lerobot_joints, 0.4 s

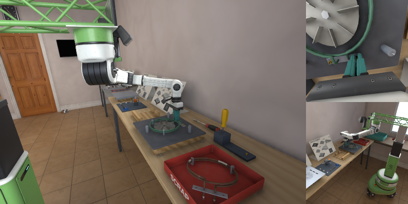R joints -66 78 99 90 -77 -81 -25, 789 153 66, 0 0 -100, 0 100 0, 8. Torso joints 455. Base. Camera 281 -658 479, 37 88 -29, 91 -40 -5
{"j1.pos": -66.4, "j2.pos": 77.6, "j3.pos": 99.2, "j4.pos": 89.8, "j5.pos": -77.2, "j6.pos": -81.0, "j7.pos": -25.4, "grip.pos": 8, "t1.pos": 454.9, "forward.pos": 0.0, "left.pos": 0.0, "turn_left.pos": 0.0}

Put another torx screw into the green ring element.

{"j1.pos": -66.3, "j2.pos": 77.1, "j3.pos": 99.4, "j4.pos": 89.4, "j5.pos": -76.9, "j6.pos": -80.7, "j7.pos": -25.0, "grip.pos": 19, "t1.pos": 454.9, "forward.pos": 0.0, "left.pos": 0.0, "turn_left.pos": 0.0}
